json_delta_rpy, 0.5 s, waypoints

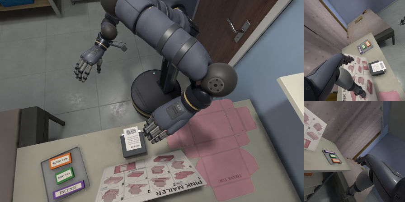R 481 114 1067, 50 23 -83, 70 46 55, 96, tips 15 -12 123, 21 106 124, 4 106 125, -13 107 122, -28 104 102. L 331 513 1256, 0 0 -100, -100 0 0, 96, tips 15 12 123, 21 -106 124, 4 -106 125, -13 -107 122, -28 -104 102. Base. Camera 441 608 1739, -21 -33 -92, -88 47 4

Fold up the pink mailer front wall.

{"right": {"position": {"x": -40.2, "y": -116.4, "z": -124.0}, "rotation": {"roll": -12.3, "pitch": 25.8, "yaw": -23.2}, "thumb": {"thumb_x": -0.1, "thumb_y": 0.1, "thumb_z": 0.0}, "index": {"index_x": 0.0, "index_y": -0.1, "index_z": 0.0}, "ring": {"ring_x": 0.0, "ring_y": -0.1, "ring_z": 0.0}, "little": {"little_x": 0.0, "little_y": -0.1, "little_z": 0.0}}, "left": {"position": {"x": -4.8, "y": 5.1, "z": -7.8}, "rotation": {"roll": 2.6, "pitch": 2.5, "yaw": -0.4}}}
